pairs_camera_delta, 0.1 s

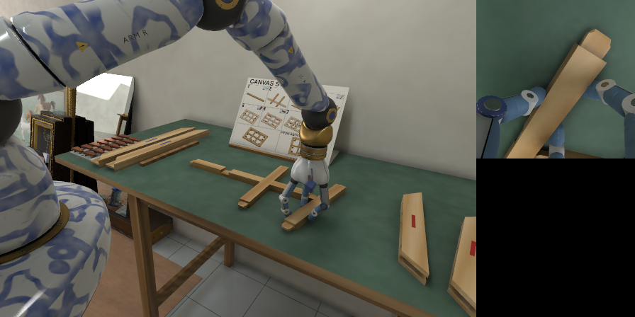R 165 133 704, -4 93 37, -72 -28 63, 47, tips 0 -20 147, 32 20 146, -31 20 147. Base. Camera 404, 3 -92 -38

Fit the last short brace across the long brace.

position x=+0 y=-7 z=-3 rotation rx=+0.0 ry=-0.1 rz=+0.1 grip=-15 thumb thumb_x=+0 thumb_y=+20 thumb_z=-10 index index_x=-8 index_y=-17 index_z=-4 middle middle_x=+6 middle_y=-16 middle_z=-4
